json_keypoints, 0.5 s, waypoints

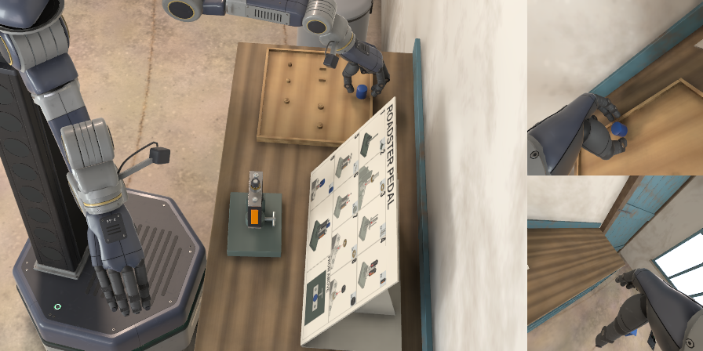R 341 -500 312, 0 0 -100, 57 -82 0, 96, tips 15 -12 123, 21 106 124, 4 106 125, -13 107 122, -28 104 102. L 603 270 32, 0 0 -100, -98 -20 0, 39, tips 15 -20 124, 24 -74 125, 6 -74 125, -10 -40 66, -21 -39 60. Base. Camera 715 -1166 1524, -14 60 -79, 97 25 1
{"right": {"points": [341.5, -500.0, 432.2, 307.8, -452.3, 312.4, 374.5, -547.2, 312.0], "thumb": [15.0, -12.0, 123.1], "index": [21.1, 105.6, 124.2], "middle": [4.0, 106.2, 125.3], "ring": [-12.5, 106.7, 121.6], "little": [-28.1, 104.4, 102.2]}, "left": {"points": [602.7, 269.5, 152.4, 573.7, 263.8, 32.4, 631.8, 275.4, 32.5], "thumb": [15.3, -20.0, 123.9], "index": [23.6, -73.9, 125.2], "middle": [6.1, -74.4, 125.0], "ring": [-9.6, -40.2, 66.4], "little": [-21.4, -39.0, 60.1]}, "base": [0.0, 0.0, 0.000]}

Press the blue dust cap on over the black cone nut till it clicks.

{"right": {"points": [341.6, -500.0, 432.2, 307.9, -452.3, 312.4, 374.6, -547.2, 312.0]}, "left": {"points": [602.7, 269.5, 152.5, 580.5, 265.1, 32.5, 625.1, 274.0, 32.5], "thumb": [15.5, -25.7, 123.9], "index": [23.7, -65.3, 125.3], "middle": [6.1, -66.6, 125.0], "ring": [-9.7, -40.4, 65.7], "little": [-20.9, -38.7, 59.8]}}
